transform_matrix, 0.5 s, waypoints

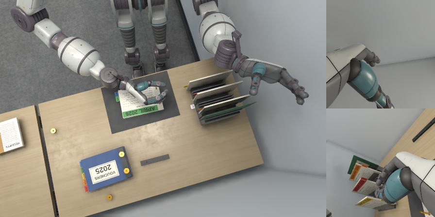R 416 59 159, -16 99 2, 96 16 -23, 9, tips 22 44 153, 30 73 155, 6 73 155. L 574 371 524, 81 -17 56, -22 -97 2, 119, tips 21 14 152, 30 -130 154, 6 -130 154. Base. Camera 703 12 1189, -19 3 -98, 13 99 1
right matrix: 0.227 0.961 -0.158 0.416 0.018 0.158 0.987 0.059 0.974 -0.227 0.018 0.159; gripper: 0.009; thumb: 0.022 0.044 0.153; index: 0.030 0.073 0.155; middle: 0.006 0.073 0.155
left matrix: -0.540 -0.225 0.811 0.574 0.143 -0.974 -0.175 0.371 0.830 0.022 0.558 0.524; gripper: 0.119; thumb: 0.021 0.014 0.152; index: 0.030 -0.130 0.154; middle: 0.006 -0.130 0.154
base: 0.000 0.000 0.000

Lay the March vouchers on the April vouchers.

right matrix: -0.008 0.990 -0.143 0.406 0.001 0.143 0.990 0.143 1.000 0.008 -0.003 0.116; thumb: 0.022 0.043 0.153
left matrix: -0.541 -0.224 0.811 0.574 0.143 -0.974 -0.174 0.371 0.829 0.022 0.559 0.524; thumb: 0.021 0.013 0.152
